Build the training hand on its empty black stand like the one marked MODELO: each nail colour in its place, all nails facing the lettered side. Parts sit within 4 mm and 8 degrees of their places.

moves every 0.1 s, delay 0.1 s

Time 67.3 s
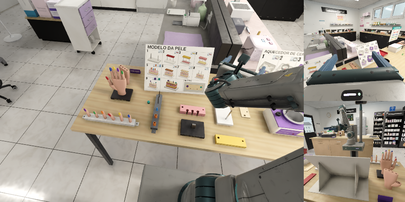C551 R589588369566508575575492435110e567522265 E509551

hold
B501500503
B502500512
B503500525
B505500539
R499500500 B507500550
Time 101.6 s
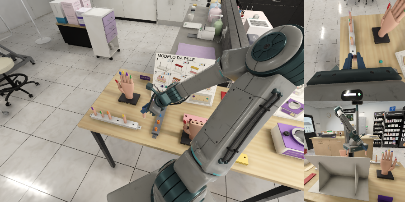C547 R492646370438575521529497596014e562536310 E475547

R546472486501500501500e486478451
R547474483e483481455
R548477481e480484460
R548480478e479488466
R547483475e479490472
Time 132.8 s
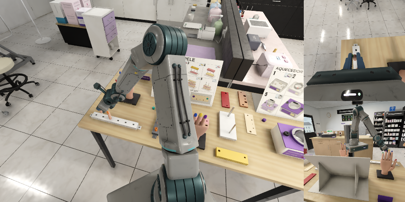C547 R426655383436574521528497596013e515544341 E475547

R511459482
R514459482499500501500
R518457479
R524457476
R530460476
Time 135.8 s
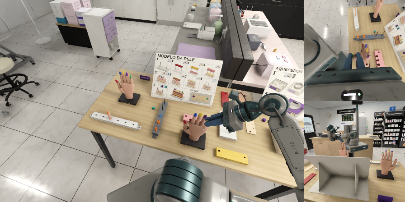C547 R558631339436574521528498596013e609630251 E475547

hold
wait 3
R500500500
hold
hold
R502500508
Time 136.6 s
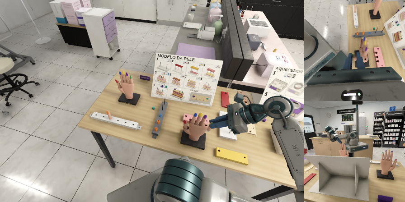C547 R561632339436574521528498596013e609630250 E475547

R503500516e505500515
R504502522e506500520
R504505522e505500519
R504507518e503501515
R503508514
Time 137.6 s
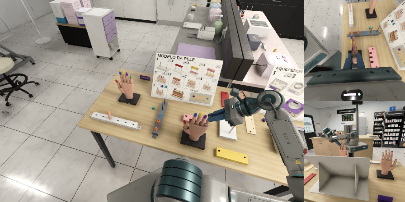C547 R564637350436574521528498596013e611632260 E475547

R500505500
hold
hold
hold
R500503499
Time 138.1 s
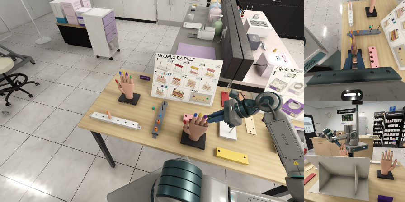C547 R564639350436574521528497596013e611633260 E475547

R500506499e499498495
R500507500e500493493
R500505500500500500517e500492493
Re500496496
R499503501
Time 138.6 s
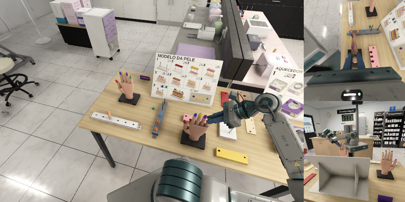C547 R564642350436574521528497596030e611631257 E475547

hold
R500498500
R504493499
R510485497500500500509
R517471494
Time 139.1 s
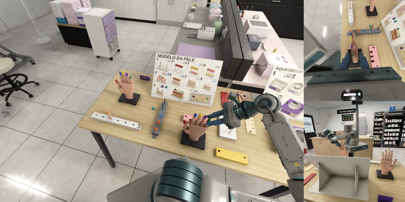C547 R565640350436574521528498596032e611629257 E475547

R522460493500500500522
R523454493
R521454493500500500508
R515464495
R510477497
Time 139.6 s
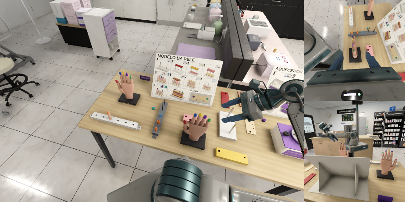C547 R575619346436574521528497596070e612615256 E475547

R505489498
hold
hold
hold
hold
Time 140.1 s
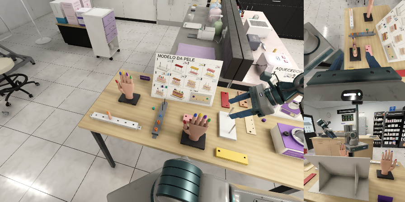C547 R577615346436574521528497596070e612613257 E475547

hold
hold
hold
hold
hold
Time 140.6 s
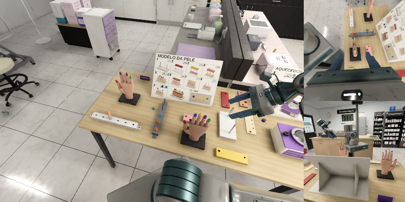C547 R577615346436574521528498596070e612613257 E475547

done
